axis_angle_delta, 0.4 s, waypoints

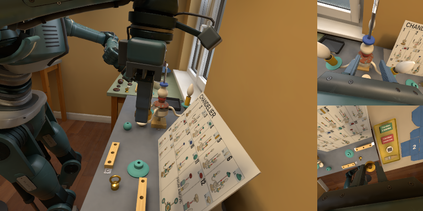R 367 -464 345, -1 0 -100, -32 -95 0, 29. L 491 27 221, 81 -20 -56, -25 -97 -1, 56. Base. Camera 307 -727 483, 29 86 -42, 96 -26 12

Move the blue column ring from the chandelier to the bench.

right position: 0.0 0.0 0.0; gripper: 0.0
left position: 6.5 0.0 2.0; rotation: -0.90 -0.14 -0.41 0.5
base: 0.0 0.0 0.0
